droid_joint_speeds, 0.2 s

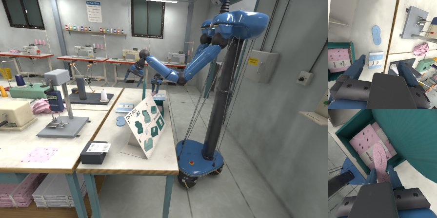R joints -15 14 93 13 -97 -52, 529 -46 982, 10 26 -96, 93 -36 0, 36. L joints 4 34 91 2 -101 87, 686 246 1151, 42 -1 -91, 91 1 42, 94. Torso joints 816. Base. Camera 431 1356 1487, 0 -90 -44, -100 -3 7

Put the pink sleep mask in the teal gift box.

[-0.40, 0.26, -0.73, 0.17, 0.32, -0.75, 0.71, 0.00, 0.00, 0.00, 0.00, 0.00, 0.00, 0.00, 0.000, 0.000, 0.000, 0.00]
